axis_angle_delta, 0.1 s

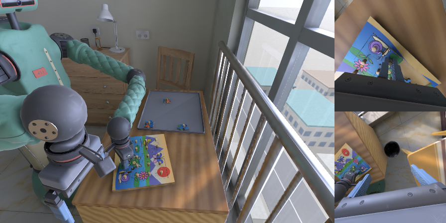R 828 -595 325, 0 0 -100, 0 -100 0, 110. L 741 -299 39, 0 0 -100, -80 60 0, 10. Base. Camera 1053 -780 702, -21 80 -56, 96 26 2

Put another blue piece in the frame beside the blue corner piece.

right position: 0.0 0.0 0.0; rotation: -0.62 -0.78 0.11 0.1
left position: 0.0 -0.1 -0.3; gripper: 0.0
base: 0.0 0.0 0.0
